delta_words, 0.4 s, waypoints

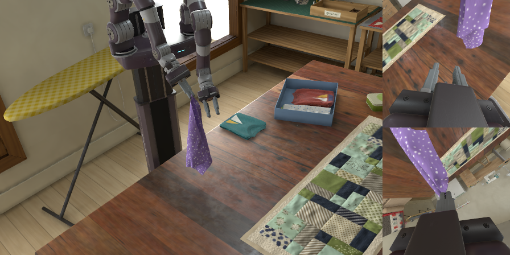R -68 773 1375, 50 66 -56, 87 -35 36, 2. L 21 972 1534, 14 64 -76, -93 35 12, 35. Base. Camera 1214, -5 56 83, 100 9 0

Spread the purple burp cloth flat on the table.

R right 0 tipaway 0 close 2 L right 0 B500500500
